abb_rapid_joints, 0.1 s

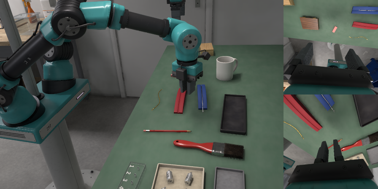R joints -18 55 64 -21 68 -41, 767 -86 983, 0 0 -100, 93 -38 0, 18. L joints -9 30 78 -20 76 14, 664 297 1147, 0 0 -100, 0 -100 0, 94. Camera 914 -922 1457, -32 81 -50, 95 31 -11
T_ROB_R: MoveAbsJ [-17.9,55.2,63.9,-20.6,68.4,-41.1], vmax, fine, tool0;
T_ROB_R: g_MoveTo 17.9;
T_ROB_L: MoveAbsJ [-8.6,29.8,77.6,-20.4,76.4,14.0], vmax, fine, tool0;
T_ROB_L: g_MoveTo 94.0;

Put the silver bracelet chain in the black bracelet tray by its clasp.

T_ROB_R: MoveAbsJ [-18.2,59.6,58.5,-20.3,69.6,-50.8], vmax, fine, tool0;
